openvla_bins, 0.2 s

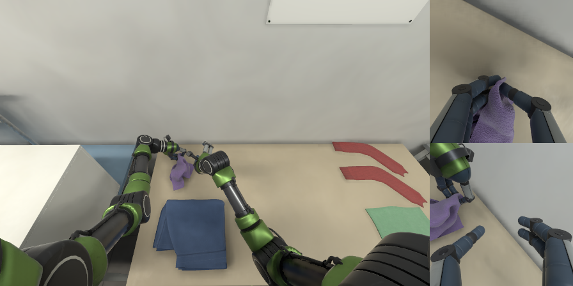R -63 42 851, -12 -38 92, 56 -79 -25, 56, tips 0 -37 145, 12 36 146, -12 36 147. L -189 74 1003, 36 40 84, 91 -35 -22, 0, tips 0 4 140, 12 -9 145, -12 -9 145. Base. Head 0 52. Camera 1661, 0 -62 -78

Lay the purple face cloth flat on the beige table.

129 137 128 113 130 153 114 128 128 128 128 128 128 128 128 128 128 128 128 128 128 128 0 128 128 128 128 128 128 128 128 128 128 128 128 128 128
